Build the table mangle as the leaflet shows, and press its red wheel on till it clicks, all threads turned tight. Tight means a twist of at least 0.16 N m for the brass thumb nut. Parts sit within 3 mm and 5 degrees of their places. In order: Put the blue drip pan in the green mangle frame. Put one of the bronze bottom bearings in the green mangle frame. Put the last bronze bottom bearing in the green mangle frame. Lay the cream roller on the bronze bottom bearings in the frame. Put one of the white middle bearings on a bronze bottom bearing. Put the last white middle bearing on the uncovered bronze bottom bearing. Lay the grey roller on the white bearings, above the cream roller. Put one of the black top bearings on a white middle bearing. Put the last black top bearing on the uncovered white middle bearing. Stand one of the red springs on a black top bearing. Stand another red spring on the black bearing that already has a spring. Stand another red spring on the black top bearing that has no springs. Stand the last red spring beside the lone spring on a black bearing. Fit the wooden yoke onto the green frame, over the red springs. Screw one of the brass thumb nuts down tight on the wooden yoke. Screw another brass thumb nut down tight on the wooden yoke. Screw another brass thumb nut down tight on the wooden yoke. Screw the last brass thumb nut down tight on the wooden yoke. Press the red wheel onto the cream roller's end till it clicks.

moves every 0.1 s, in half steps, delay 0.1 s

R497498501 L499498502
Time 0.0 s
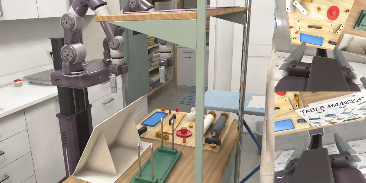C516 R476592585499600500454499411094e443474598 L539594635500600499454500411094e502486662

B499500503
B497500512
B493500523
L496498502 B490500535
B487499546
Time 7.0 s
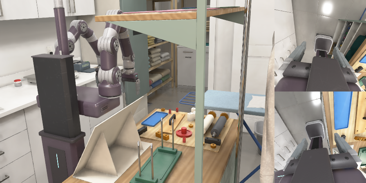C516 R487622665500600500587500451094e472505633 L436626731501600500588500453094e408518694

R571442459502532501500
R594454449501540498500
R604470443502544497500
R594492449500536496500
R575508456498528496500
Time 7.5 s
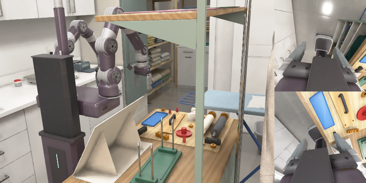C516 R508611654501600504567502426094e473502620 L436626731501600500588500453094e408518694

R552520468495520497500
R534524478495512501500
R517522487496506502500
R507518492497502501500
R500514496
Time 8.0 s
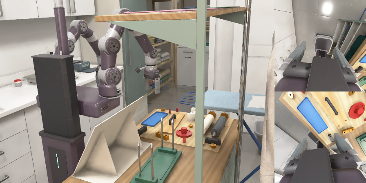C516 R519616648500600501557501418094e482504622 L436626731501600500588500453094e408518694

R498510499
hold
R498502499
hold
hold
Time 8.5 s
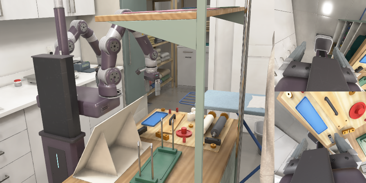C516 R519618648500600500557500418094e484505624 L436626731501600500588500453094e408518694

hold
hold
hold
R497496498
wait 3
R503514511499494502500
R510530527499486502500
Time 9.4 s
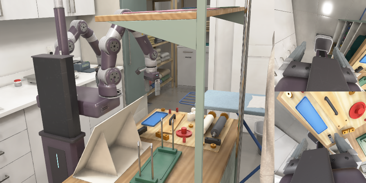C516 R519618648500600500557500418094e484505623 L436626731501600500588500453094e408518694

R521546547501478498500
R526558562503470495500
R530570574503466495500
R531574577506466494500
R528578573508470495500
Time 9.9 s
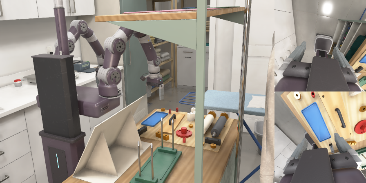C516 R525632661501600500574499432094e496515637 L436626731501600500588500453094e408518694

R525576564505474496500
R519566546504480498500
R512556531504484498500
R505544515
R500532504501496498500
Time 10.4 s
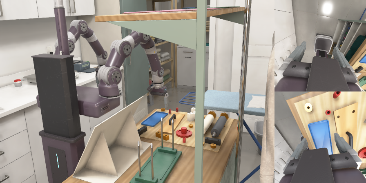C516 R531651676502600504587500450094e506532651 L436626731501600500588500453094e408518694

R500524500
R500518500
R498512499
R498506499
R498502499
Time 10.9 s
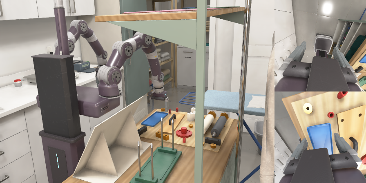C516 R531658677503600504588500452094e508537654 L436626731501600500588500453094e408518694

hold
hold
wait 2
R498510499
R500522500502500501500
R500526500
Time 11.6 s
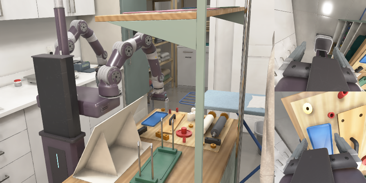C516 R531659677503600504588500452094e508538654 L436626731501600500588500453094e408518694

R500524500
R498520499
R498512499
R498504499
R498500499
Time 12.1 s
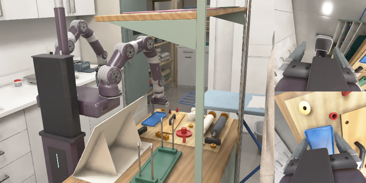C516 R532666677502600505588501452094e510544656 L436626731501600500588500453094e408518694

hold
R498498499500500500491
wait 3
R498498499500500500495
hold
hold
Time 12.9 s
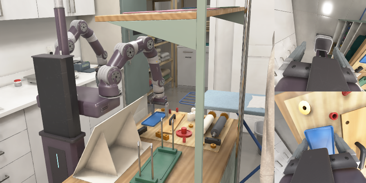C516 R531666677502600505588501452089e510544656 L436626731501600500588500453094e408518694

R498478499
R499456495500496500500
R500440477498482499500
R503432455497468501500
R515432425493464503500
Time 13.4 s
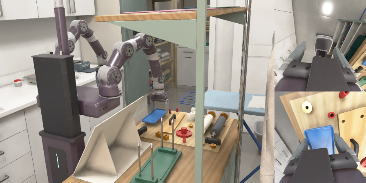C516 R532658675502600505590500457089e509537652 L436626731500600500588500453094e408518694

R527438397492464505500
R538452383491468507500
R544464380491474507500
R548476377492480505500
R551484377493484503500
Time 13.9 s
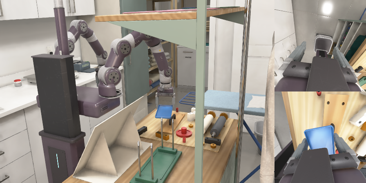C516 R540644650497600501599503486089e511526634 L436626731501600500588500453094e408518694

R550490374492488502500
R550494374492492502500
R550500374
R547504374
R544506372497502498500
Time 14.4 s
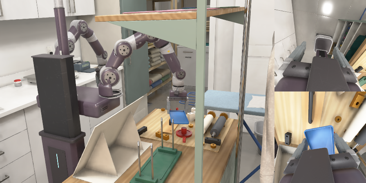C516 R554642617494600496600506496089e519527615 L436626731501600500588500453094e408518694

R539508372498506496500
R534510373500510496500
R528512372501512494500
R522514366501514491500
R516516368501518491500
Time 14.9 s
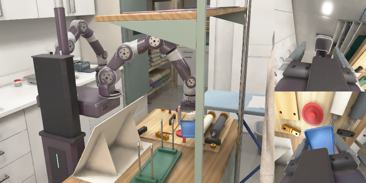C516 R564645584496600498599504490089e524533595 L436626731501600500588500453094e408518694

R505516368501520491500
R492516369501520491500
R478514370501520491500
R463514375500520493500
R443514389500520496500
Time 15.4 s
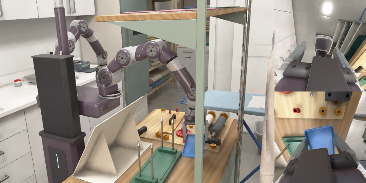C516 R565650549503600501596497473089e521542573 L436626731501600500588500453094e408518694

R428514410503518499500
R420512443505516503500
R417512476507510509500
R413512509
R412516531502502504500
